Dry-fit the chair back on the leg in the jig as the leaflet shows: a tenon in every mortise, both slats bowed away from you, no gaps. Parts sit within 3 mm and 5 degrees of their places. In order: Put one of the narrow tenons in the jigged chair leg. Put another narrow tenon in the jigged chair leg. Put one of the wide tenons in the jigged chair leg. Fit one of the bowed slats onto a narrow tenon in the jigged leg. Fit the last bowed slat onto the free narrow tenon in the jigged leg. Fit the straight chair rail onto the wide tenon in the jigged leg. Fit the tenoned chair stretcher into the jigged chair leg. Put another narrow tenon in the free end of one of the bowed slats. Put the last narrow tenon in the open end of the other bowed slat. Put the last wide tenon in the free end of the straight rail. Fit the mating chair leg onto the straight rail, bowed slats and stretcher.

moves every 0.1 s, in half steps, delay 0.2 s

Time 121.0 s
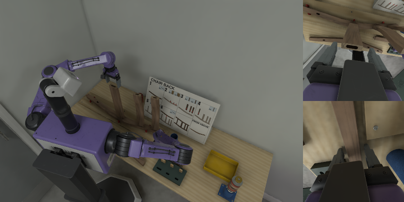C549 R505846422500600500554500584058e533736364 L429740496500600500585500447088e349694471

R500500500500500500460
R500500500500500500460
R500500500500500500490
R500500500500500500490
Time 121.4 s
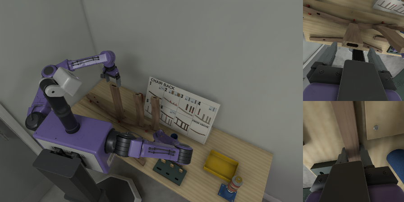C549 R505846422500600500554500584035e533736364 L429740496500600500585500447088e349694471

R500500500500500500490
hold
hold
hold
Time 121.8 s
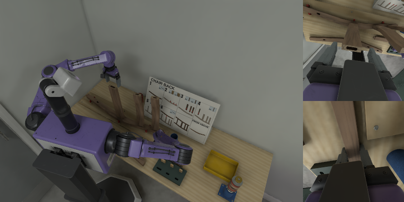C549 R505846422500600500554500584035e533736364 L429740496500600500585500447088e349694471

hold
hold
hold
R500492500 L497494497498504499500
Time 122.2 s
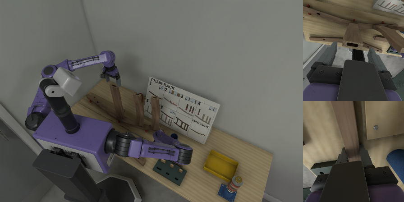C549 R505846422500600500554500584035e533736364 L429740496500600500585500447088e349694471

R500480500 L495488496496510499503
R500460500 L491476493490518499500
R498438501 L488466490486526498489
R495414503500500506500 L485454487480538496500
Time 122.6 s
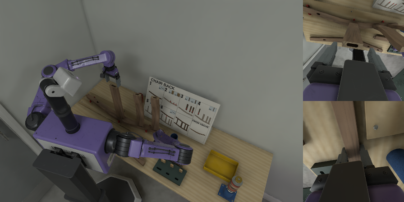C549 R505844422500600500554500584035e533735363 L428739496500600498583499444091e349694471

R489396503500500515500 L482448482475550493484e502498499
R471382508502500530500 L481444478472558490500e504500499
R450374515503500542500 L482444470468562487494e504500499
R427376523504500553500 L484450460467564484500e504498499
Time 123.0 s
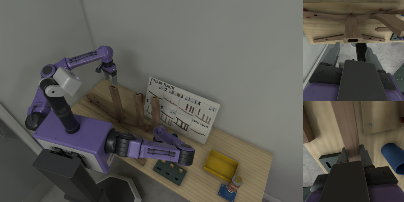C549 R504829422495600500554502584035e534726357 L426731494501599486568489427073e349693470

R408386530502502559500 L487456451468564481495e502500501
R395400535503502561500 L494468440467564478500e498508501
R387410539503502563500 L496478432468562474500e494516507
R383420540504500566500 L500490427470558473500e491526510
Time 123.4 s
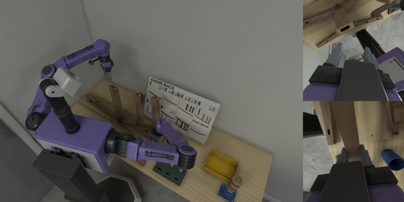C549 R491809426466594502551517584035e534721353 L423722487502594467534469411062e349693470

R381424539504500566500 L499500429474550474500e487534511
R379426537504502566500 L499512444483536481500e488536511
R378428536504502566500 L500518463491520489500
R376430534502502565500 L500518477
